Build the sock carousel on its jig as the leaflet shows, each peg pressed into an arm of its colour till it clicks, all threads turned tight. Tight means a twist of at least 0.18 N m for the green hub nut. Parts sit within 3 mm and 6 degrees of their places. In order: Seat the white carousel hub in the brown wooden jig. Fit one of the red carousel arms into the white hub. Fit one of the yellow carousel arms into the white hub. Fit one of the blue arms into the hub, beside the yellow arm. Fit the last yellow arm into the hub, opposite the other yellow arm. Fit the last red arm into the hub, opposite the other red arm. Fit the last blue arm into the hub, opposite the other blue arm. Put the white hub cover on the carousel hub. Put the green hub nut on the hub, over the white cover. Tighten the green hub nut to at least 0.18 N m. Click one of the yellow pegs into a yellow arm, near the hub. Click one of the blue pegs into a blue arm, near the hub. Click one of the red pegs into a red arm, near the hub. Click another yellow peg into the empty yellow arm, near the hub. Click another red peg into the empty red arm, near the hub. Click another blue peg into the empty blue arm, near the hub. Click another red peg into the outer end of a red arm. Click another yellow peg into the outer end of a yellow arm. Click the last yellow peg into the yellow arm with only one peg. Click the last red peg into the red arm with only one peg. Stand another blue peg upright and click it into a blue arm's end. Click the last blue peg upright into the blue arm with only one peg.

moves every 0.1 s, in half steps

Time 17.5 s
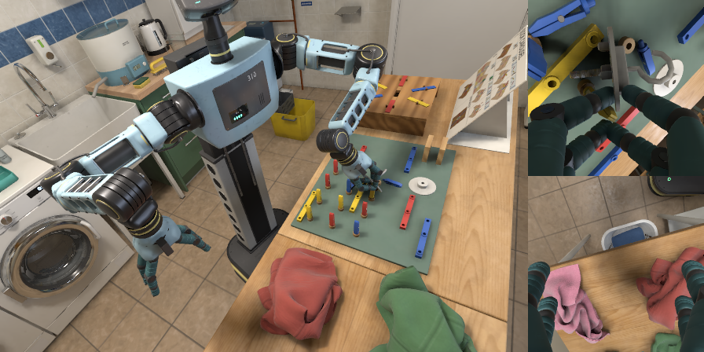C543 R429631333500600500573500568112t519434631i519566631m481566631r481434631e368599373 L555675412553585501581449530002t519512632i519494628m481490631r481498626e566608474

Lt500469481i500530478m500539471r500476480
Lt500483490i500515491m500523486r500492493
Lt500500497i500495501m500500497r500513503
Lt500506499i500487503m500491500r500520505
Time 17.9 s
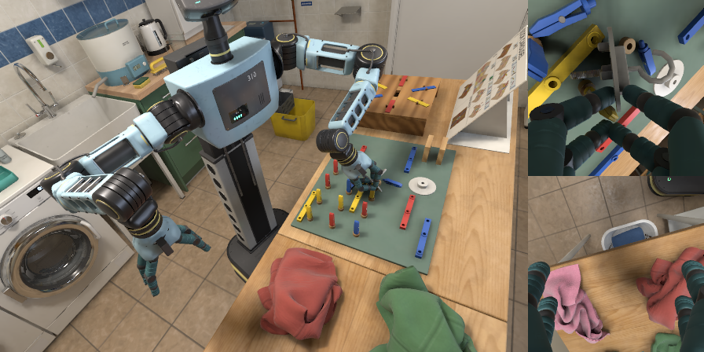C543 R429631333500600500573500568112t519434631i519566631m481566631r481434631e368599373 L555675412553585501581449530004t519513631i519493628m481490630r481501626e566608474

Lt500507500i500486504r500518505
hold
Lt500502500i500496501
hold
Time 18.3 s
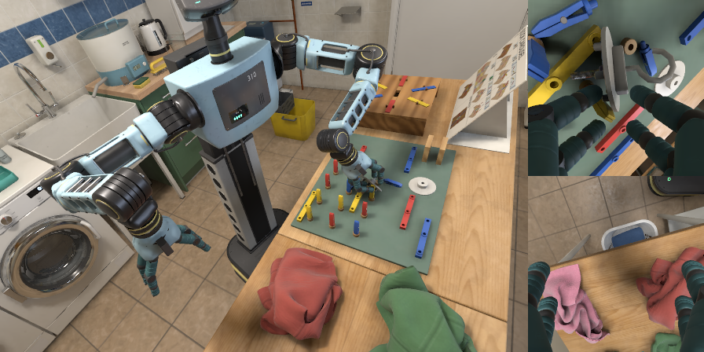C543 R429631333500600500573500568112t519434631i519566631m481566631r481434631e368599373 L555675412552585501581450531022t519519631i519481631m481482631r481519631e566608475

Li500501500
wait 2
L495490502
L488480503
L479466503
L475460503
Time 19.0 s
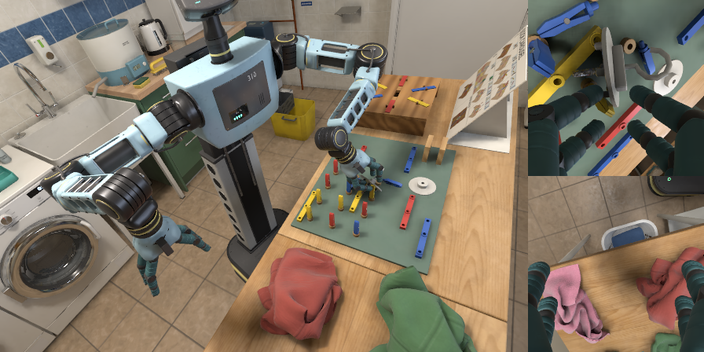C543 R429631333500600500573500568112t519434631i519566631m481566631r481434631e368599373 L553673413552585501581450531022t519519631i519481631m481482631r481519631e566607474

L477462502
L481470502
L490482502
hold
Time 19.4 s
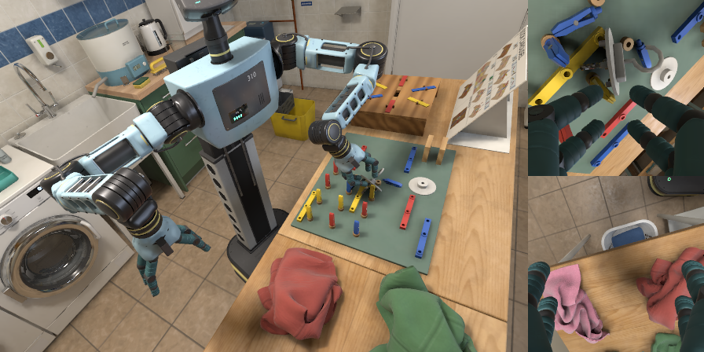C543 R429631333500600500573500568112t519434631i519566631m481566631r481434631e368599373 L550667412552585501581450531022t519519631i519481631m481482631r481519631e565606473

L499496503
hold
hold
hold
L501488502508510503500
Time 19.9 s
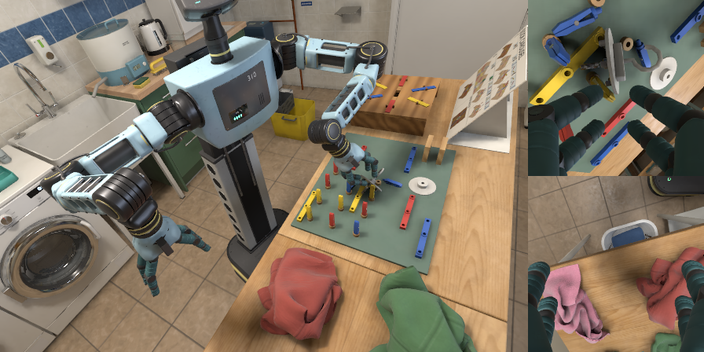C543 R429631333500600500573500568112t519434631i519566631m481566631r481434631e368599373 L550667412552585501581450530022t519519631i519481631m481482631r481519631e565605473

L502476504519524509500
L502476505536546516500
L503484507550566523500
L503494507557580529500
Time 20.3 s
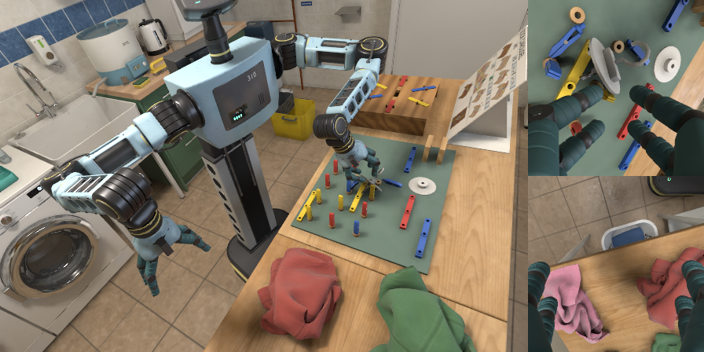C543 R429631333500600500573500568112t519434631i519566631m481566631r481434631e368599373 L550664413546589505589454502022t519519631i519481631m481481631r481519631e566602473

L502498505557586533500
L502500505554588537500
L502500505553588539500
L503500507548590542500
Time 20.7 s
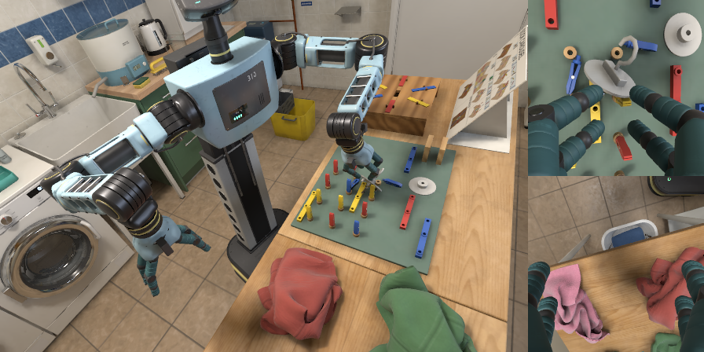C543 R429631333500600500573500568112t519434631i519566631m481566631r481434631e368599373 L550664414532593516582481446022t519519631i519481631m481481631r481519631e566600473

L503500507545590545500
L503500507540592548500
L503500507539592551500
L503502507533592553500
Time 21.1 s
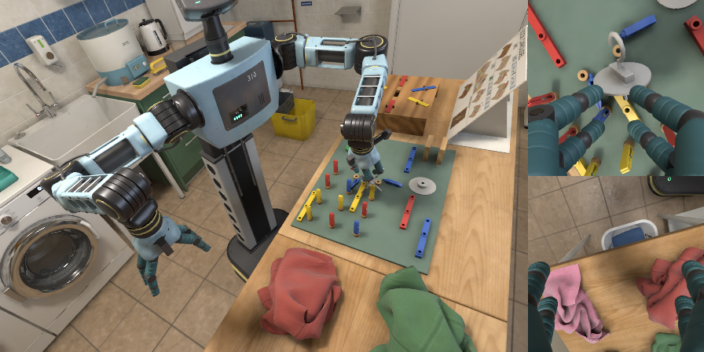C543 R429631333500600500573500568112t519434631i519566631m481566631r481434631e368599373 L550664415517595527542518411022t519519631i519481631m481481631r481519631e565600472

L503502507530592557500
L503502507525590559500
L502502508521590561500e491498480
L502502508518588562500e490496483
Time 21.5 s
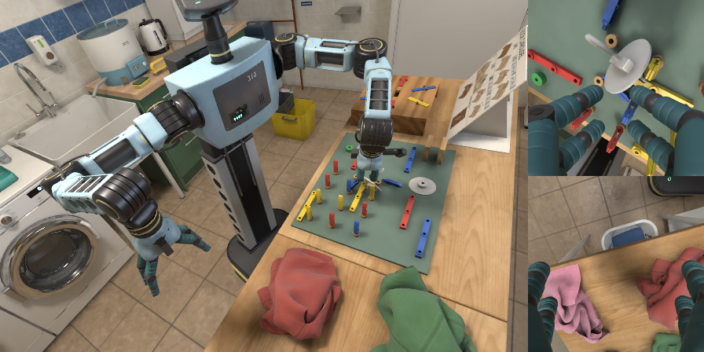C543 R429631333500600500573500568112t519434631i519566631m481566631r481434631e368599373 L550664416501592539474538411022t519519631i519481631m481481631r481519631e564602469

L503502507514586564500e488496479
L503508507511574559500e487498475
L502514505506558548500e487500477
L502510505503536530500
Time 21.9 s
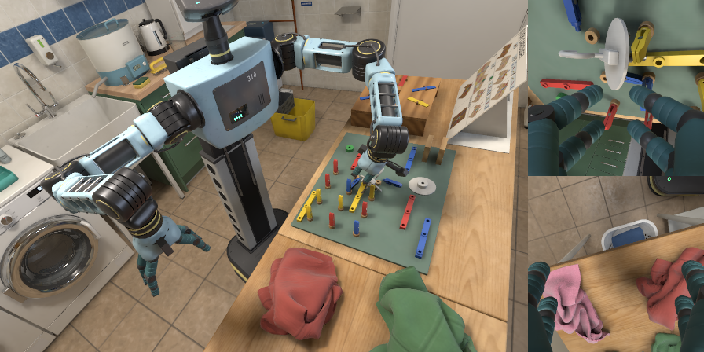C543 R429631333500600500573500568112t519434631i519566631m481566631r481434631e368599373 L551666417489587548430527434022t519519631i519481631m481481631r481519631e562601466

L502504504
hold
hold
hold
L499486503499488489500
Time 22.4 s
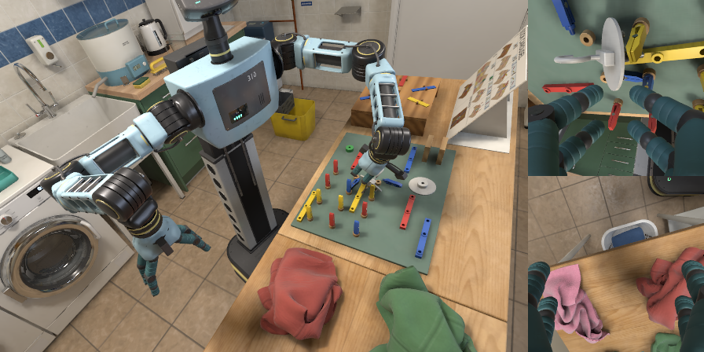C543 R429631333500600500573500568112t519434631i519566631m481566631r481434631e368599373 L551666417488587548426524438022t519519631i519481631m481481631r481519631e562601465

L498476501499474478500
L497476499497450460500
L496486500494430443500
L495496498490416434500
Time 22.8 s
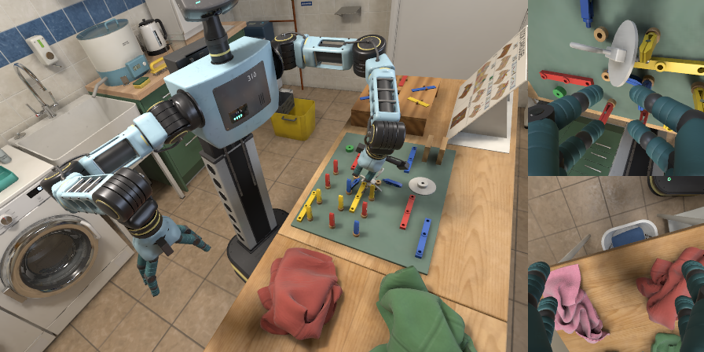C543 R429631333500600500573500568112t519434631i519566631m481566631r481434631e368599373 L550663416495589545449536422022t519519631i519481631m481481631r481519631e563598466

L497500497486408432500
L497502497481406434500
L497502497479406435500
L497502497473406437500
